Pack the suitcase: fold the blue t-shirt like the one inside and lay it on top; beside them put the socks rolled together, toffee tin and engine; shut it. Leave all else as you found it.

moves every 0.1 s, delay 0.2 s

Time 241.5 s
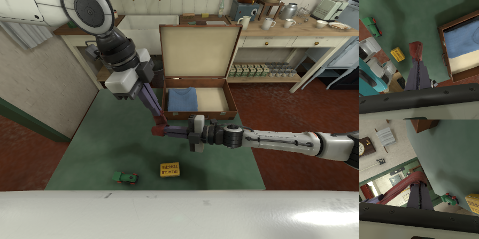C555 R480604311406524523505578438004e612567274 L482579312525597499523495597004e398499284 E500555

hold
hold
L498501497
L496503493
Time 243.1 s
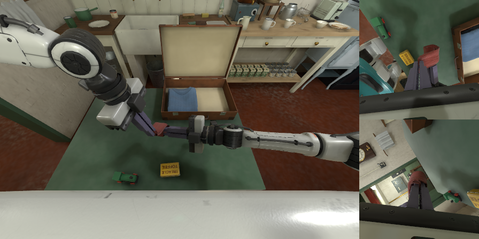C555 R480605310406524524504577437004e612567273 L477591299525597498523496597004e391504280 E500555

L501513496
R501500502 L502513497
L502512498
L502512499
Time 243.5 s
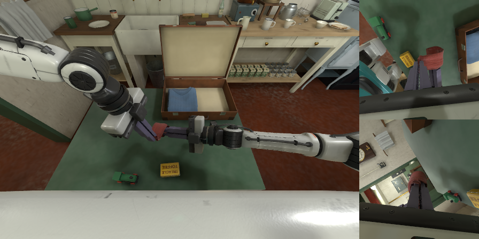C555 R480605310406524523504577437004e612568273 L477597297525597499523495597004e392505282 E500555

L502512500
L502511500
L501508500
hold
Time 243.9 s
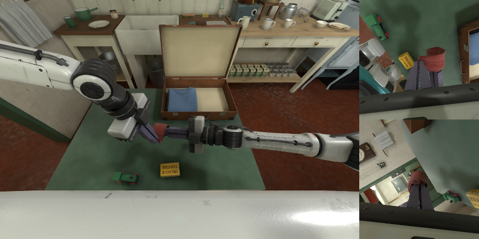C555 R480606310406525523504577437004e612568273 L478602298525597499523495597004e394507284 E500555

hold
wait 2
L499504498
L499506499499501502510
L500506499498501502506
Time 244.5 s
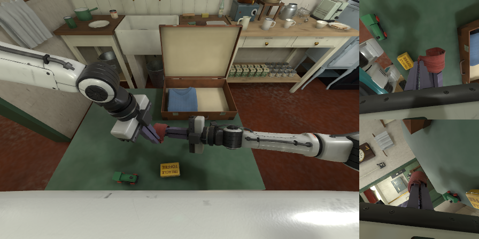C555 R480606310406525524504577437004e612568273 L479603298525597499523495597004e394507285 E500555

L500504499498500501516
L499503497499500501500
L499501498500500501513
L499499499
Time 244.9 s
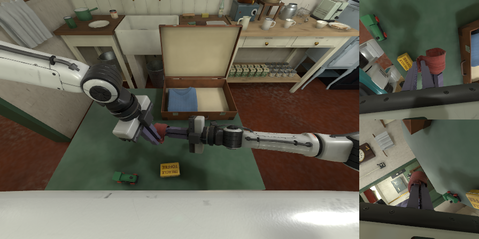C555 R480605311406525524504577437004e612568273 L479605298524597498523497597009e395508286 E500555

L499497499
L498493499
L497489500
L496486501
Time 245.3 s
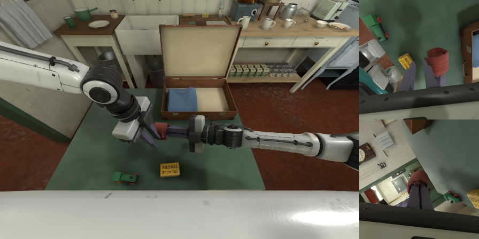C555 R480605311406524524504577437004e612568273 L478604297523597498524497597022e395507285 E500555

L495485502500500500507
L495487503
L496490504500500500514
L497491505
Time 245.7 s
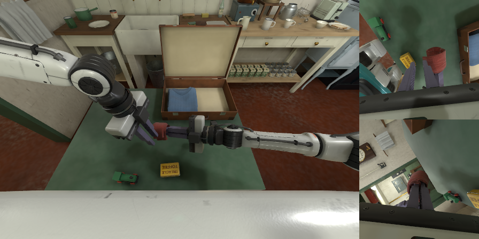C555 R480605311406524524504577437004e612568273 L476598298523597498524496597022e392505282 E500555

L496491505499500500525e498496495
L496492507
L496493509500500500516
L496495510
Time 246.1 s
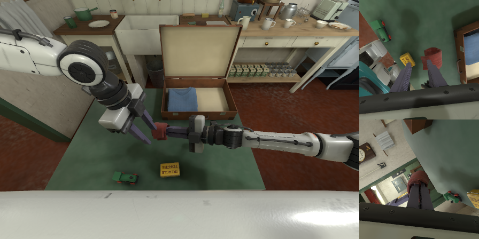C555 R480605311406524524504577437004e612567273 L474593300524597497524497597047e391504280 E500555

L495497512500500500514
L496498512
L496498511500500500512
L497498510
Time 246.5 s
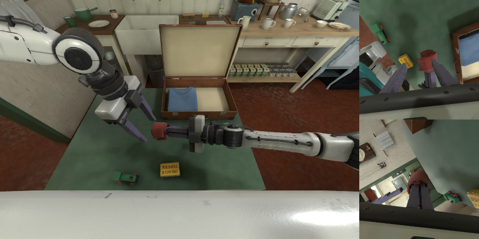C555 R480605311406524524504577437004e612567273 L472591306524597497524497597077e390505280 E500555

L497498509
L498499505
hold
hold
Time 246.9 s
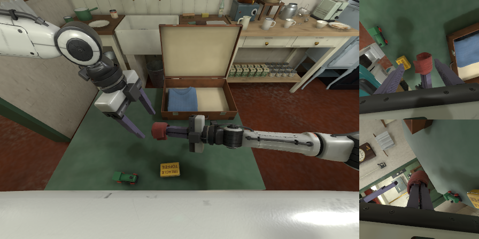C555 R480605311406524524504577437004e612567273 L471590309524597497524497597089e390505280 E500555

R500500500514496497500 L500500502501499500507
R500500500528493493500 L501499504502499499500
R500500500533492492500
R500500500533491492500
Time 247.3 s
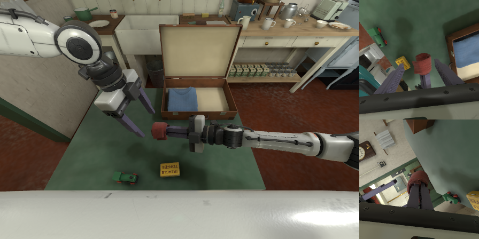C555 R480605311406524524509586449004e612567273 L471590310524597498523496597089e389505279 E500555

R500500500533491491500
R500500500534492491500
R499500500534492492500 L501506500
R500500500533491492500 L503513500
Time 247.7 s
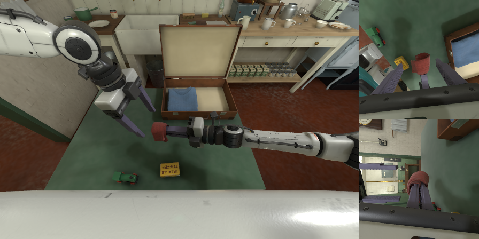C555 R480605311406524524525597499004e612567273 L471590310525597499523495597096e389505279 E500555

R500500500533491492500 L504517500
R500500500533491492500 L505517501e508502508
R500500500533492492500 L505517501
R500499500534492492500 L505519501
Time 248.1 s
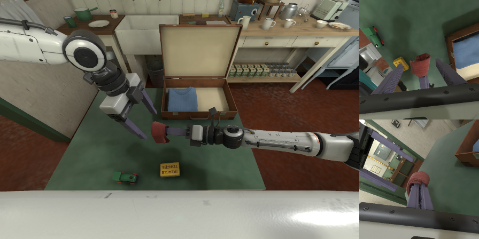C555 R480605311406524523533576556004e612568273 L473597310525597499523496597096e392507282 E500555

R500500500534492491500 L505520500
R500500500531492492500 L505519501
R500500500519495495500 L505518501
L504517501
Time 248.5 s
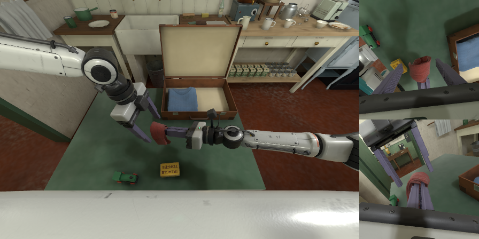C555 R480605311406524524532540586004e612567273 L475604310524597499523496597096e395510286 E500555

L504516501
L504514500
L502508500
hold
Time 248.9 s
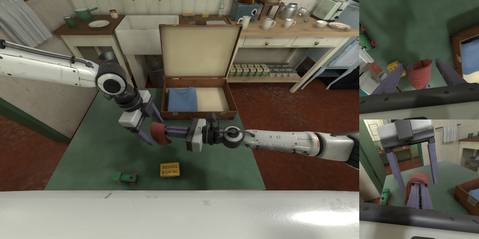C555 R480605311406524524531529591004e612567274 L477612311524597499523495597096e397513289 E500555

L500500500
hold
hold
hold
hold
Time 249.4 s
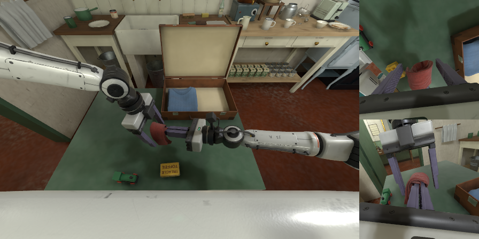C555 R480605311406524524531530590004e612567274 L477613311525597499523495597096e397514289 E500555

L500500500500500500489
L501499500499500501478
hold
L501500500500500500500
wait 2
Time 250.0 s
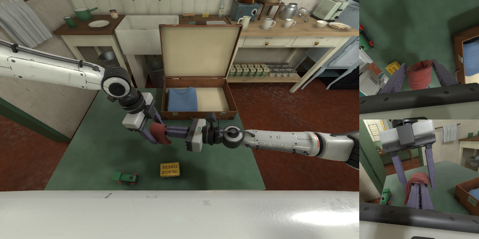C555 R480605311406524524531530590004e612567274 L478613311524597498523496597074e398514290 E500555

L499500500500500500490
hold
L500500501500500500497
L501500501500500500490
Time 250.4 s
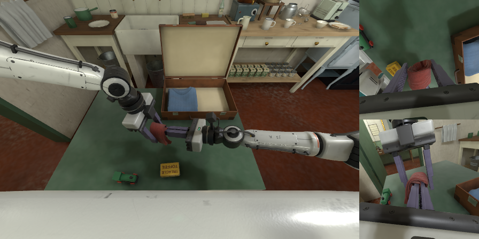C555 R480605311406524524531530590004e612567274 L477613311524597498523496597064e398514290 E500555

hold
L500500500500500500509
L500500500500500500497
hold
hold
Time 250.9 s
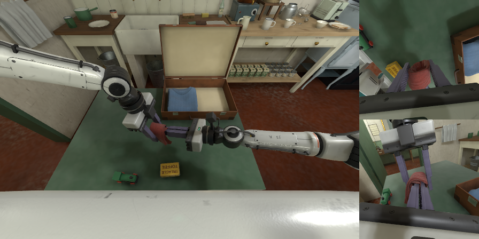C555 R480605311406524524531530590004e612567274 L478613311524597498523496597054e398514290 E500555

L500500500500500500490
hold
hold
L500500500500500500490
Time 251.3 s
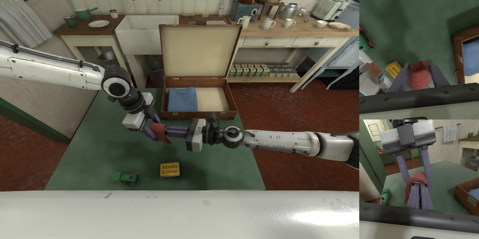C555 R480605311406524524531530590004e612567274 L478613311524597498523496597051e398514290 E500555

hold
L500500501
hold
hold
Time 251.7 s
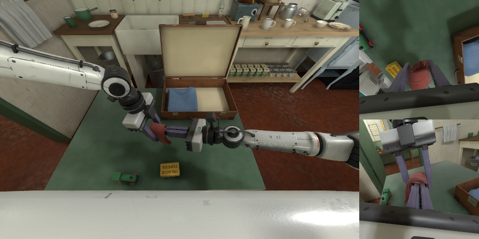C555 R480605311406524524531530590004e612567274 L478613311524597498523496597048e398514290 E500555

hold
L500500500500500500490
hold
L501499501
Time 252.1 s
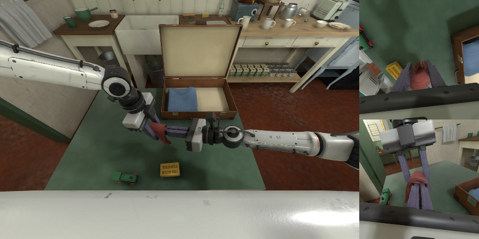C555 R480605311406524525531530590004e612567274 L477613311524597498523496597034e398514290 E500555

L501499502500500499490
hold
L503499501501500500497
L503499501501500500500
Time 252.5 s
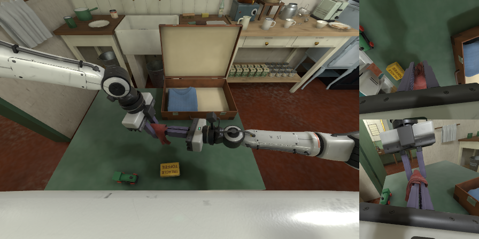C555 R480605311406524524531530590004e612567274 L477613311524597498523497597023e398514290 E500555

L502499500
L502499500500500499490
hold
L503499500500499499496
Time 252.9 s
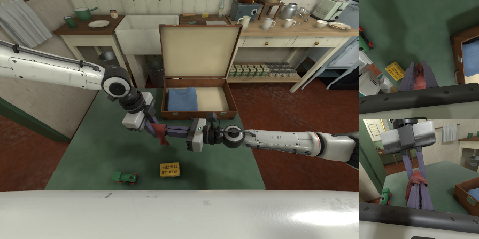C555 R480605311406524524531530590004e613567273 L477613312524597498524496597015e398514290 E500555

L503499500500499500493
L502499500500500500493
L503499500500500499494
L503499500500500499494
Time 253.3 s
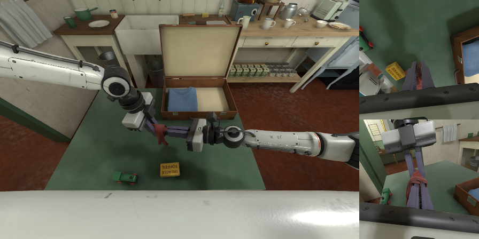C555 R480605311406524524531529591004e613567273 L477613312523597498523496597011e398514290 E500555

L502499500500500499495
hold
hold
L503499500501499500500
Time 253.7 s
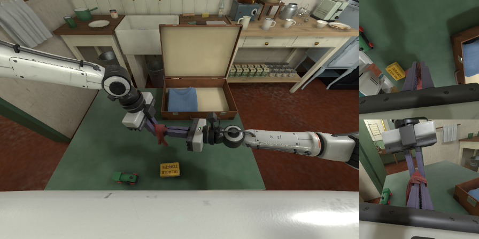C555 R480605311406524524531529591004e612567273 L477613312524597497524497597010e398514290 E500555

hold
hold
hold
L502499500
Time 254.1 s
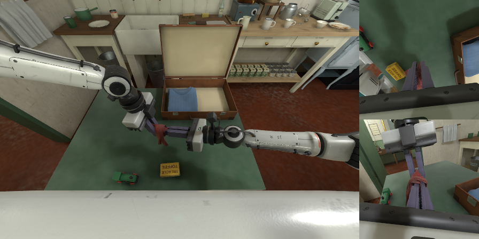C555 R480605311406524524531529591004e613567273 L477613312523597498524496597011e398514290 E500555

hold
hold
hold
R498500500500500500510
R498500500500500500506
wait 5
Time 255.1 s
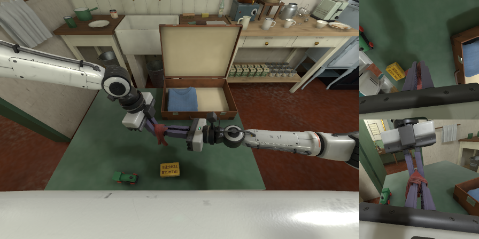C555 R480605311406525524531529591009e613567273 L477613312523597498524496597010e398514290 E500555

hold
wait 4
R499500499
R501499498
R503499498
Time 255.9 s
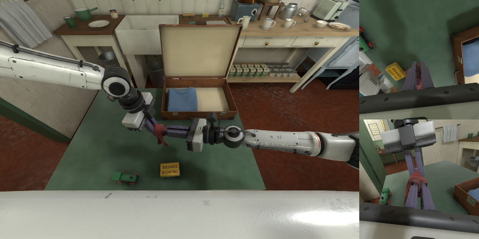C555 R481604311406524524531529591008e613567273 L477613312524597498523496597010e398514290 E500555

R504499498
R505499497
R507498497
R509498497
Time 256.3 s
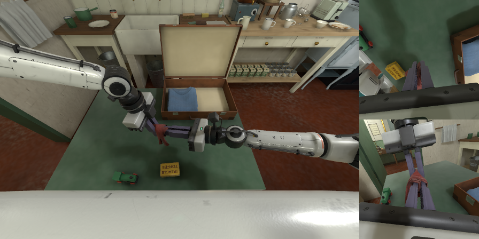C555 R482604310406524524531529591008e614566272 L478613311524597498523496597010e398514290 E500555

R510498498
R510498498
R510497498
R508497498
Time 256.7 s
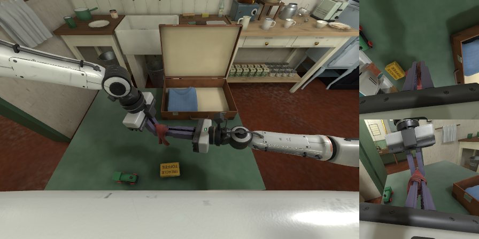C555 R486603309406525524531529591009e617566268 L478613312524597498523496597010e398514290 E500555

R508498498
R510498497
R514496497
R515495497
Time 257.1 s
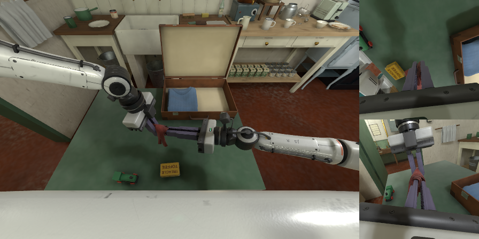C555 R491602308406525524531529591009e620565265 L478613312524597498523496597010e398514290 E500555

R515496496
R516497496
R516496496
R512496497
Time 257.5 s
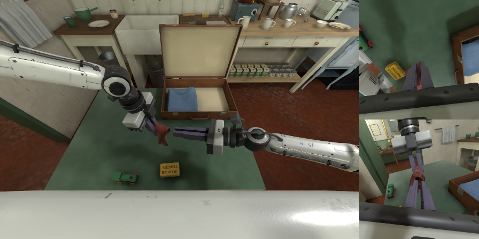C555 R498600306406525524531529591009e625563258 L478613312524597498523496597010e398514290 E500555

R505498499
hold
hold
hold
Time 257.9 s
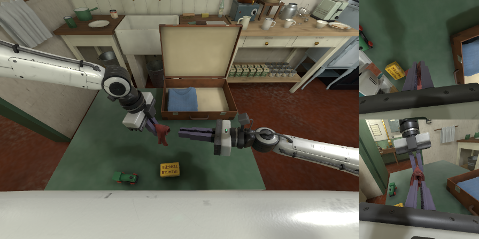C555 R500599306406524524531529591009e627562255 L478613312524597498523496597010e398514290 E500555

R501500498501498498503 L501494507501497500500
R503500496502497496506 L502489515502494500500
R504500495503497494500 L503487518502493500500
R505500495503497494510 L503487518502493500500
R505500495503497494500 L502487518503493500500
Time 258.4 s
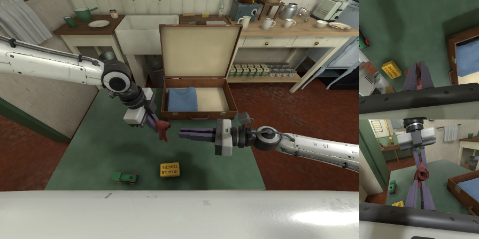C555 R501599304407530521529524593020e628557257 L479608318524597503515493599010e399512290 E500555

R504500494503497494503 L503487519503492500500
R504500494503496494500 L507490519503494500500e510491503
R505501495503496494504 L511493518504496500500
R505501495503497494500 L515496517504498500500
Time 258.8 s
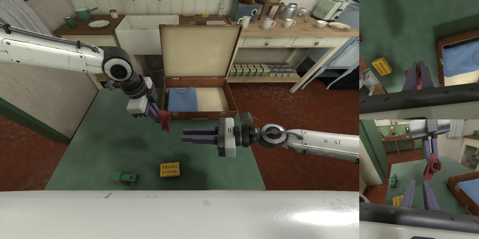C555 R503599302409536518526518595022e629549260 L480604325523597508506490599010e402509291 E500555

R505500494503497493504 L517498517504499500500
R505500494503496493500e500482505 L519499517505499500500
R505500495503496493504 L520499518505500500500
R506500494503496493500 L521499518505500500500
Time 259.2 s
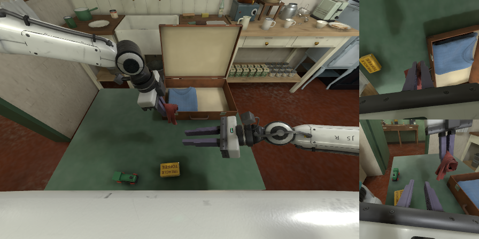C555 R505599299412544516523511597030e629541262 L488603333523596515504484599010e409508294 E500555

R506500494504496493504 L521499519505500499500
R506500493504496493500 L521499520505500499500
R505500493503496492505e499488502 L521499520505499500500
R502502493502496492500e497492505 L521499519506499500500
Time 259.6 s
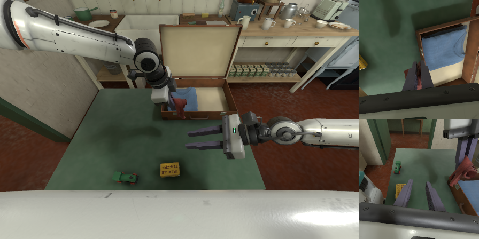C555 R508599296416553513518503598038e629533263 L497602341523595521505477597010e418510298 E500555

R499503493501496492505e496495508 L522499519506500499500
R498503493500496491500e495500509 L522500519505500499500
R497503493500496491504e493501511 L522502518505500499500
R496504493500497492500e491498514 L522505517505500499500e523506505
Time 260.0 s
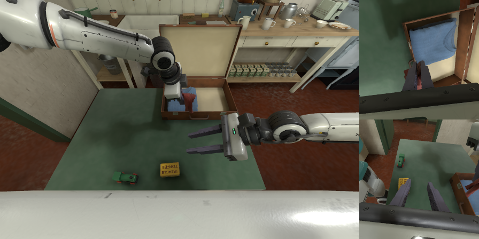C555 R508600293423563510512499599048e627531266 L507602349523593528504470595010e428511301 E500555

R496503493499497492505e490499515 L522508516504500499500e524506504
R494503491499496492500e493519510 L520508515504500499500e522509504
R496503492500496493504e497542502 L519507514504500499500e519512504
R498503493500497492500e494554499 L520506514504500499500e519511502
